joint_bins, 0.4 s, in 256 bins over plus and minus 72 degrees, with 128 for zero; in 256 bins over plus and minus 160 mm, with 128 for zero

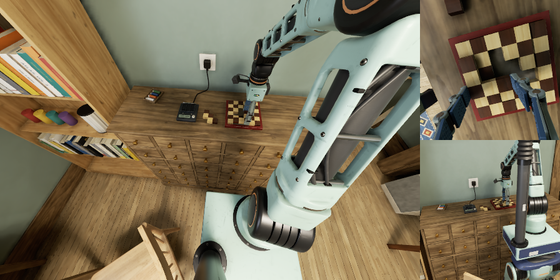R joints 9 19 13 111 -5 50 -84, 471 12 50, 0 0 -100, 100 0 0, 76. Torso joints 424. Base. Head 6 57. Camera -11 142 547, 54 5 -84, 10 -100 0

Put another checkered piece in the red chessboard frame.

128 130 128 129 127 125 128 123 128 128 128 128 128 128
